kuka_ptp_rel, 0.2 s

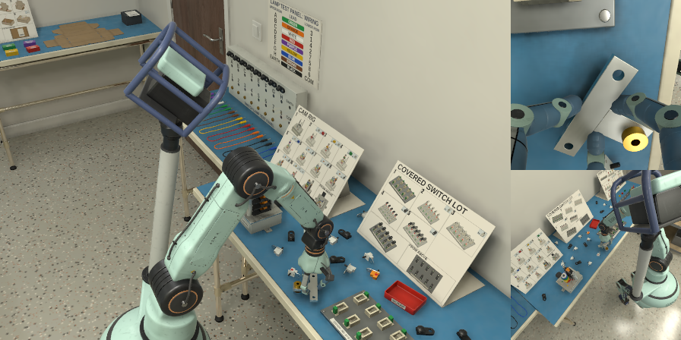R joints -22 18 117 -6 35 -144, 368 157 34, -1 0 -100, -99 16 1, 32, tips 0 -23 146, 20 12 146, -21 12 146. Torso joints 189. Base. Camera 88 -1042 1284, 7 83 -55, 100 -9 -1

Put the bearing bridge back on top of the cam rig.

PTP_REL {A1 -2.24, A2 -2.38, A3 -0.89, A4 -0.16, A5 3.43, A6 4.10}
GRIP(16.9)
